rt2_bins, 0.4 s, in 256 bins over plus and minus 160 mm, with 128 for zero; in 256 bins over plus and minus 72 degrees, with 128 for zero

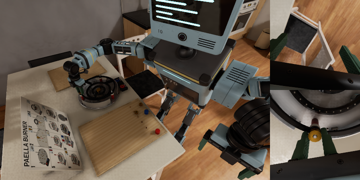R 509 -530 94, 1 0 -100, -24 97 0, 26. L 465 336 353, 0 0 -100, 0 100 0, 110. Base. Camera 762 269 815, -51 -50 -70, -69 72 -1

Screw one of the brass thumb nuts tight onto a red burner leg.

0 128 128 128 128 128 38 255 128 128 128 128 128 128 0 128 128 128
